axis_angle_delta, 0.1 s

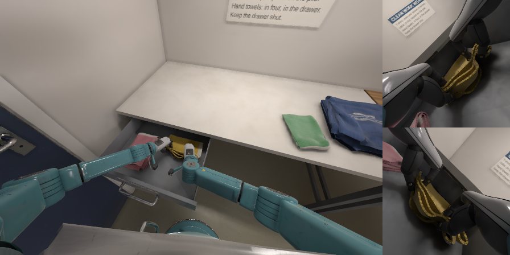R 494 52 705, 32 2 -95, 95 6 32, 5, tips 15 29 126, 21 50 125, 5 49 126. L 521 165 705, 26 -17 -95, -80 51 -31, 5, tips 17 -33 125, 22 -52 126, 7 -53 126. Base. Head 5 50. Camera 147 7 1350, 64 6 -76, 9 -100 0

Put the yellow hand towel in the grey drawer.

right position: 1.0 -0.4 -0.3; rotation: 0.09 -0.92 -0.39 1.4; gripper: 0.0; thumb: 0.5 4.3 -2.0; index: -0.3 -2.6 -1.4; middle: 0.0 -1.5 -0.9
left position: 0.9 -0.2 -0.3; rotation: -0.54 -0.84 0.04 1.2; gripper: 0.0; thumb: 0.4 -4.1 -2.0; index: -0.3 2.7 -1.5; middle: -0.2 1.4 -0.8
base: 0.0 0.0 0.0
